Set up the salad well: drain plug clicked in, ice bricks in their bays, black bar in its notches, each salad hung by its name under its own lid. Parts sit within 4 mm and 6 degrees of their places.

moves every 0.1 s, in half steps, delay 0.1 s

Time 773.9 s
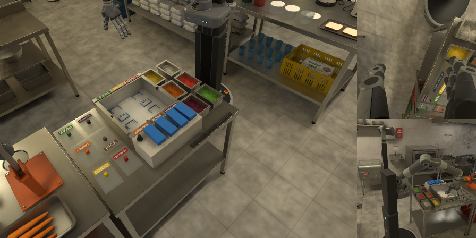C549 R388700628500600500583500445152t500408676i530590678m500590678r470590678e462594682

hold
B500500502
B499500508
B499500516
B498500524
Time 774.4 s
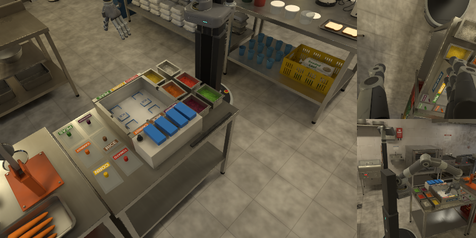C549 R389700626500600500584500446152t500408676i530590678m500590678r470590678e462594681

R501500498 B498500532
B497500539
B496500546
B496500553
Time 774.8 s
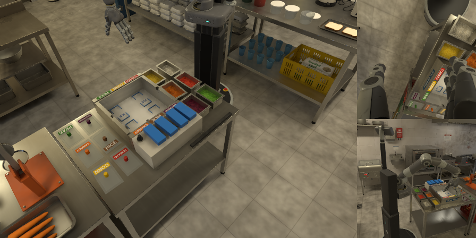C549 R396700611500600500589500455152t500408676i530590678m500590678r470590678e464594675

R502498498 B496500559
B495500564
B495500568
B494500572
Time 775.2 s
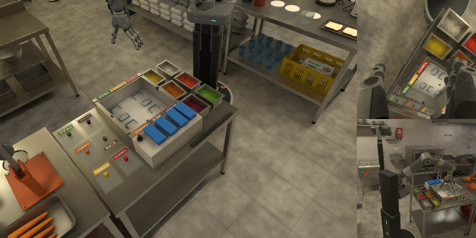C549 R414699587500600500596500472152t500408676i530590678m500590678r470590678e468594663

B494500576
B494500579
B494500581
B494500582
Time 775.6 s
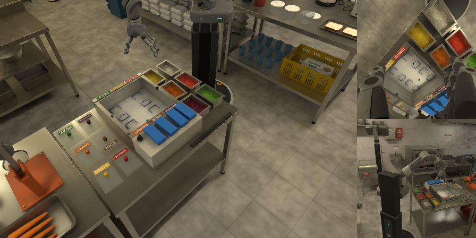C549 R442699562500600500600500496152t500408676i530590678m500590678r470590678e476594649

R502500501 B494500582
B493500582
B493500580
B494500578
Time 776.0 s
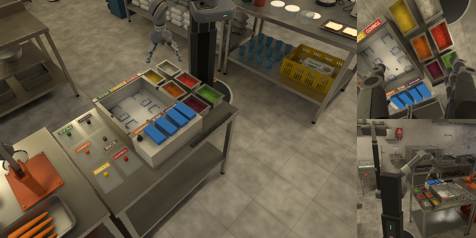C549 R477700544500600500598500521152t500408676i530590678m500590678r470590678e489594636

B494500576
B494500573
B495500568
B495500563
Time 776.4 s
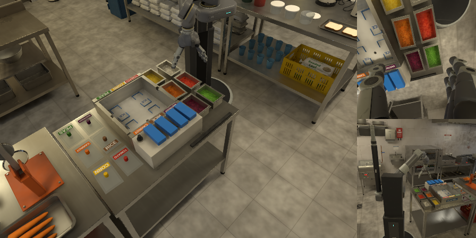C549 R512699535500600500591500542152t500408676i530590678m500590678r470590678e503594628

R499500499 B495500557
R497500500 B496500551
B497500544
B497500537
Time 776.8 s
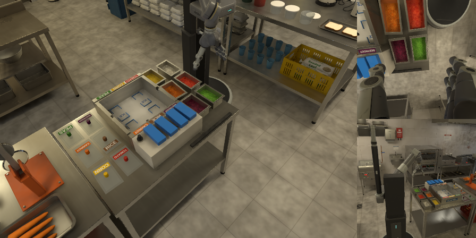C549 R538699534500600500582500557152t500408676i530590678m500590678r470590678e514594623

R498500501 B497500530
B498500522
B499500514
R499500498 B500500506
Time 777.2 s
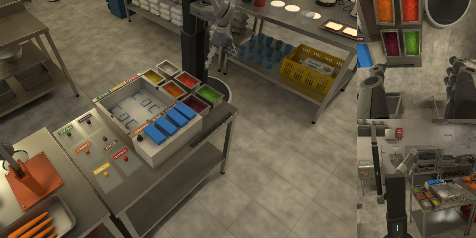C549 R551699535500600500577500564152t500408676i530590678m500590678r470590678e521594622

B503500502
R497500499 B508500501
B516500501
B524500502
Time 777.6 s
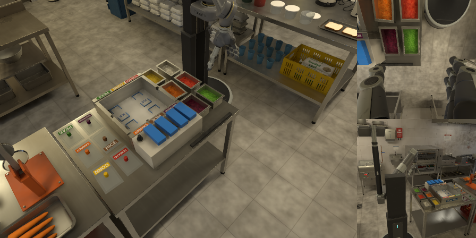C549 R554699534500600500576500565152t500408676i530590678m500590678r470590678e523594621

B531500502
B538500503
B544500505
B550500507
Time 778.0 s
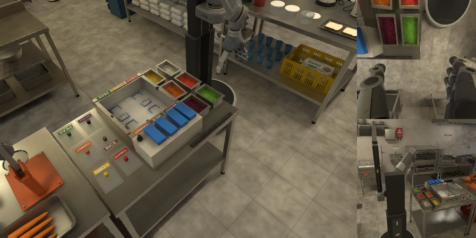C549 R566699523500600500575500566152t500408676i530590678m500590678r470590678e532594611

B554500508
B559500509
B563500510
B566500511
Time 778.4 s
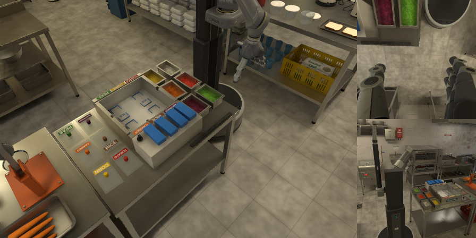C549 R587699504500600500574500568152t500408676i530590678m500590678r470590678e550594592

B568501511
B570501511
B571501510
B571501510
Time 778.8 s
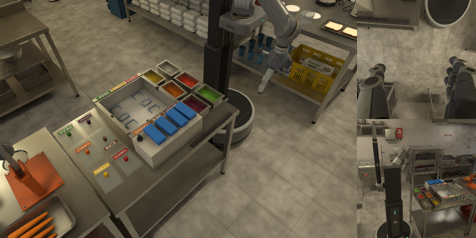C549 R617699480500600500571500570152t500408676i530590678m500590678r470590678e579594564

B569501510
B567501510
B565500509
B561500508
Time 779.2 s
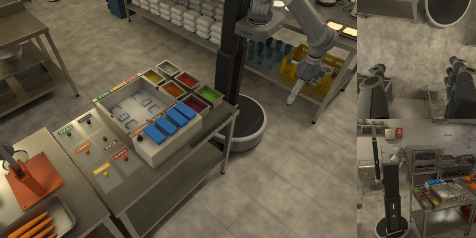C549 R640700462500600500569500572152t500408676i530590678m500590678r470590678e598594548

B558501510
B554501510
B548500506
B542500505
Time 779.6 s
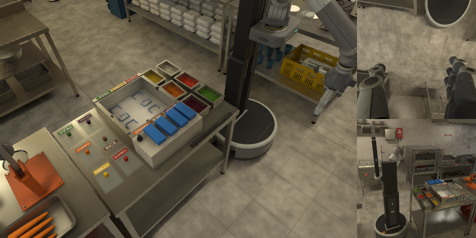C549 R665700444500600500567500574152t500408676i530590678m500590678r470590678e623594526

B535500506
B528500505
B521500503
B514500502
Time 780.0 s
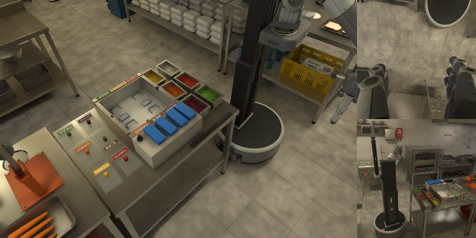C549 R676700437500600500566500575152t500408676i530590678m500590678r470590678e632594519

B507500501
B504500498
B509500491
B517500480
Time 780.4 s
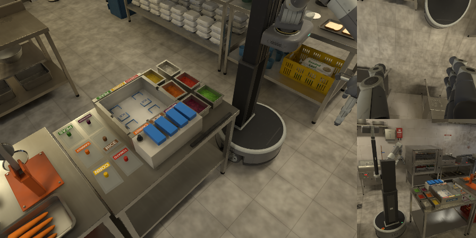C549 R678699435500600500566500575152t500408676i530590678m500590678r470590678e635594516

B525499469
R499502498 B532499460
B539498453
R499500498 B546498444
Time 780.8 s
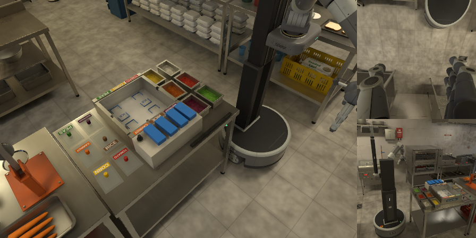C549 R670699424500600500574500568152t500408676i530590678m500590678r470590678e636594510

B551497438
B556497433
B560496429
R500500500 B563496425
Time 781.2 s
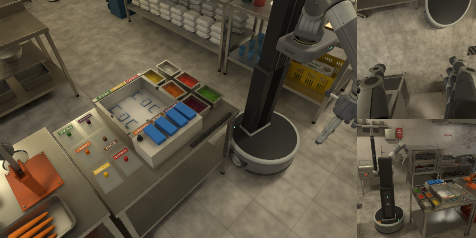C549 R652699404500600500585500552152t500408676i530590678m500590678r470590678e635594497

B565495422
B566495421
B566495422
B565495424
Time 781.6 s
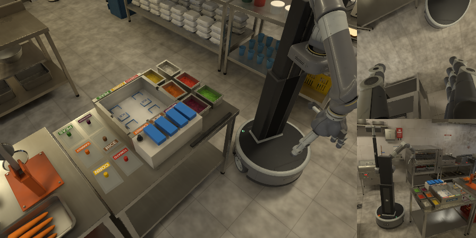C549 R625699386500600500595500530152t500408676i530590678m500590678r470590678e631594480

B562495426
B559496430
B556496435
B551497440
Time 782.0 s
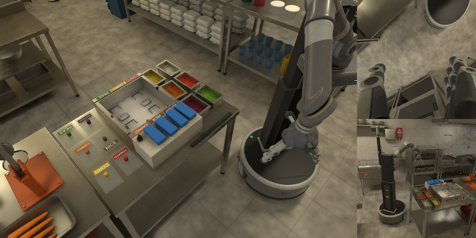C549 R596699375500600500600500507152t500408676i530590678m500590678r470590678e623594465

B545497447
B538498455
B531498464
R502498501 B524499472
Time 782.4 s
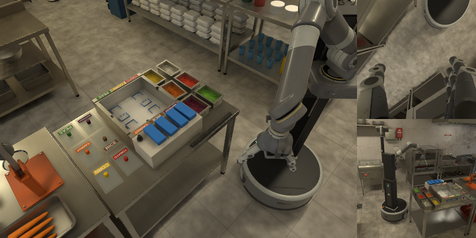C549 R575700371500600500600500492152t500408676i530590678m500590678r470590678e615594455

B516499482
B508499491
R504498501
hold
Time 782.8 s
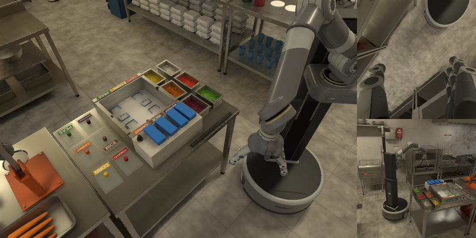C549 R569700370500600500599500487152t500408676i530590678m500590678r470590678e612594452

hold
hold
hold
hold
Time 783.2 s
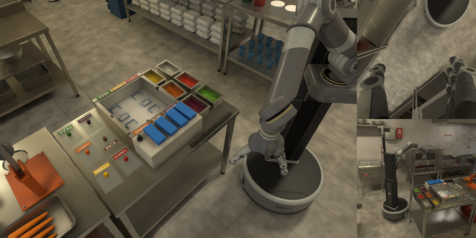C549 R569699370500600500599500487152t500408676i530590678m500590678r470590678e612594452

R500500500
hold
hold
B500500500
B502500497
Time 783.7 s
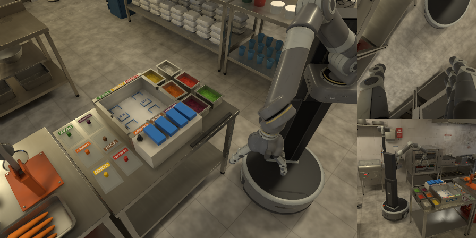C549 R569699371500600500599500487152t500408676i530590678m500590678r470590678e612594452

B508500491
B516500482
B524500475
R498502498 B531499467
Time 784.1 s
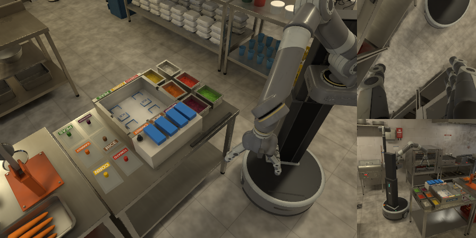C549 R562699372500600500598500482152t500408676i530590678m500590678r470590678e611594451

R498500500 B538499459
B544499452
B550498443
R498502500 B555497435
